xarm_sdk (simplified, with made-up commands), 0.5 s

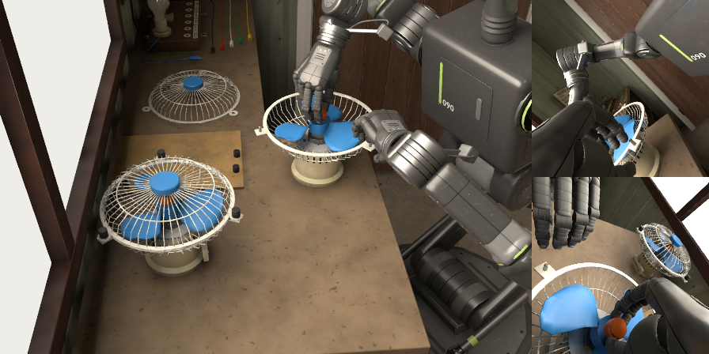R 387 -124 980, 0 0 -100, 89 45 -1, 20, tips 15 29 124, 24 65 125, 7 64 125, -10 42 56, -22 42 51. L 365 40 987, -9 -50 -86, 35 79 -50, 25, tips 15 -27 125, 21 -67 125, 5 -66 126, -12 -68 121, -27 -69 109. Base. Camera 997 760 1698, -37 -67 -64, -87 48 -1
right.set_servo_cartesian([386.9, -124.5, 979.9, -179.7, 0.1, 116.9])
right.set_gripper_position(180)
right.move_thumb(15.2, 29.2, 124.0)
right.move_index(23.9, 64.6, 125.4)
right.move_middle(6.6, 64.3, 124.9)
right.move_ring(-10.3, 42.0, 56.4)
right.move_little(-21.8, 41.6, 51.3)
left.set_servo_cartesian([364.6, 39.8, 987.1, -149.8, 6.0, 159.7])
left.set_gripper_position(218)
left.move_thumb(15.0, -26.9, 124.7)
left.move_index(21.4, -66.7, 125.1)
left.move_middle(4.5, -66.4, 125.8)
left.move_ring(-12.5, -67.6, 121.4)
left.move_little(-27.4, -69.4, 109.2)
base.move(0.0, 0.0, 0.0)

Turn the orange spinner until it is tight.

right.set_servo_cartesian([388.4, -123.2, 979.5, -180.0, 0.3, 76.8])
right.set_gripper_position(51)
right.move_thumb(16.4, 39.3, 121.5)
right.move_index(22.8, 59.0, 124.0)
right.move_middle(6.4, 59.9, 123.4)
right.move_ring(-10.6, 42.3, 56.0)
right.move_little(-21.2, 40.7, 51.8)
left.set_servo_cartesian([364.8, 40.8, 986.9, -149.8, 6.1, 159.7])
left.set_gripper_position(220)
left.move_thumb(14.9, -27.0, 124.7)
left.move_index(21.4, -66.9, 126.0)
left.move_ring(-13.0, -67.2, 121.4)
left.move_little(-27.7, -69.4, 109.0)
